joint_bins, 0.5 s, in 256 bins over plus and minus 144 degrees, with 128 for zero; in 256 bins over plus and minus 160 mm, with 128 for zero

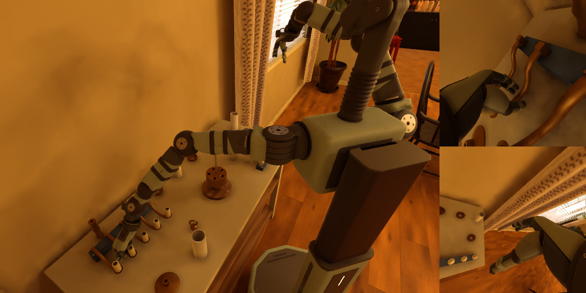R joints 148 -6 56 54 72 -38 -30, 554 -12 1331, 0 0 -100, 100 0 0, 81, tips 13 -11 103, 20 89 104, 5 90 105, -9 34 55. L joints 85 59 -31 61 1 -18 80, 107 765 806, 0 0 -100, 70 -71 0, 25, tips 13 -20 104, 20 -58 105, 5 -58 105, -8 -33 56. Torso joints 793. Base. Camera -432 515 1642, 78 -18 -60, -25 -97 -2

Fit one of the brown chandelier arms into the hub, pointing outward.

128 128 128 128 128 128 128 255 128 128 128 128 128 128 128 128 128 128 128 128 127 128 129 127 128 128 128 47 128 123 128 128 132 128 128 132 128 128 128 128 128 128 128 128
